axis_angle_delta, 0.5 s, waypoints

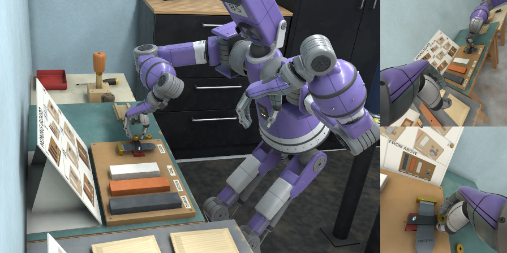R 489 -127 60, 0 1 -100, 74 -67 -1, 18, tips 15 30 125, 24 62 126, 7 63 126, -10 42 57. L 421 382 340, 0 0 -100, -65 76 0, 30, tips 15 -24 124, 21 -69 126, 4 -69 125, -12 -70 122. Base. Camera 1142 1140 834, -51 -73 -45, -85 53 9

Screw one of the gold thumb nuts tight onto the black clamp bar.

right position: 0.0 0.0 0.0; rotation: -0.03 0.01 -1.00 43.6; gripper: 0.3; thumb: 0.3 0.9 -0.2; index: -0.1 -0.5 -0.1; middle: 0.0 -0.5 -0.2; ring: 0.0 0.0 0.0
left position: 0.0 0.0 0.0; rotation: -0.92 -0.39 -0.03 0.1; gripper: 3.0; thumb: 0.0 0.0 0.0; index: 0.0 0.0 0.0; middle: 0.0 0.0 0.0; ring: 0.0 0.0 0.0
base: 0.0 0.0 0.0
